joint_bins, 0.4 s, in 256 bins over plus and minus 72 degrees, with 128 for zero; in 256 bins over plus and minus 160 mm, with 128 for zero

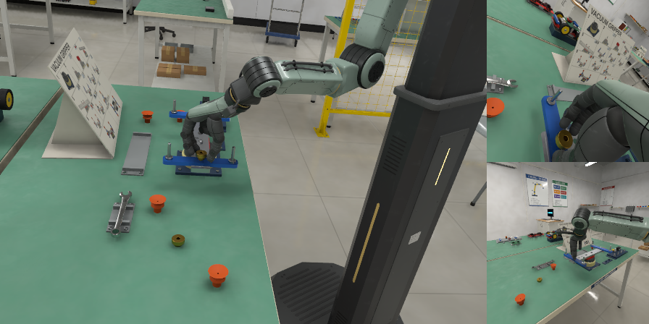R joints -93 8 90 -37 -85 70, 170 498 922, 3 0 -100, 92 38 3, 34, tips 19 30 149, 31 83 150, 8 83 150, -13 49 79. Torso joints 823. Base. Camera -645 1004 1432, 69 -54 -48, -56 -82 11

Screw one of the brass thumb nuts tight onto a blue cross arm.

139 117 141 151 156 75 75 128 128 128 128 128 128 128 128 128 128 128 128 128 128 128 128
